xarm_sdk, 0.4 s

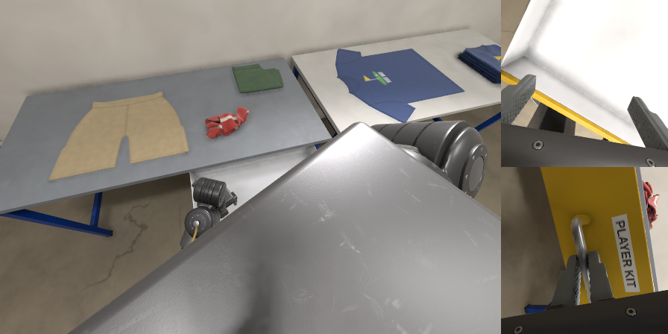R 93 -186 705, 95 -10 -30, 28 -12 95, 12. L 312 -61 872, 0 0 -100, 0 -100 0, 110. Base. Head -37 61. Camera 105 -41 1545, 38 -29 -88, -61 -79 0
right.set_servo_cartesian([93.3, -186.3, 704.7, 107.3, -5.0, 82.6])
right.set_gripper_position(90)
left.set_servo_cartesian([312.4, -61.0, 871.6, -180.0, 0.1, 0.0])
left.set_gripper_position(850)
base.move(0.0, 0.0, 0.0)
head.move(-37.4, 61.0)

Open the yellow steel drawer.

right.set_servo_cartesian([77.4, -180.5, 700.3, 109.3, -5.6, 83.0])
right.set_gripper_position(208)
left.set_servo_cartesian([310.8, -60.4, 872.5, -180.0, 0.0, 0.0])
base.move(-0.2, 0.0, 0.0)
